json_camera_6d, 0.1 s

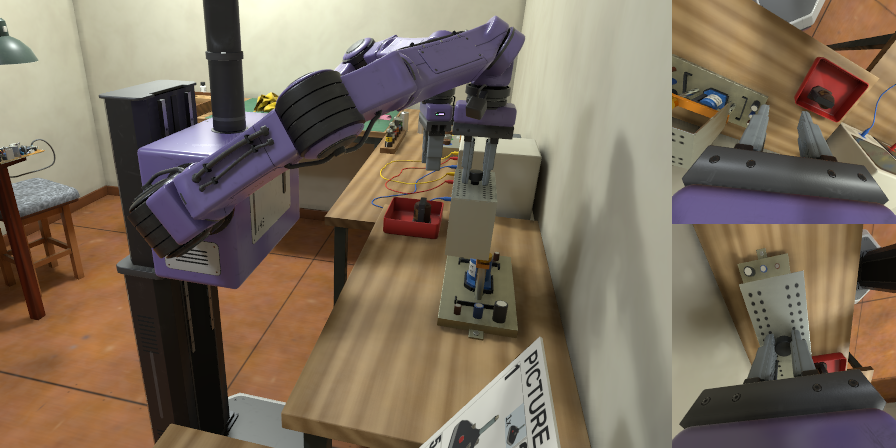R 241 -83 875, -2 91 41, -97 -12 22, 23. L 198 -131 1060, -1 92 40, 0 -40 92, 42. Base. Camera 1329, 1 -91 -41
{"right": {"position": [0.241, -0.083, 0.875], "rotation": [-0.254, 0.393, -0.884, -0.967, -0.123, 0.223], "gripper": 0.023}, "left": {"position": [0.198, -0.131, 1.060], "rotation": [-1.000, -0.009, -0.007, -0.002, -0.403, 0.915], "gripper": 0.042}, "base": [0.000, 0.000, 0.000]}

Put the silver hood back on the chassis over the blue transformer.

{"right": {"position": [0.271, -0.046, 0.894], "rotation": [-0.256, 0.395, -0.882, -0.967, -0.114, 0.229], "gripper": 0.013}, "left": {"position": [0.198, -0.131, 1.059], "rotation": [-1.000, -0.012, -0.008, -0.002, -0.405, 0.914], "gripper": 0.042}, "base": [0.000, 0.000, 0.000]}
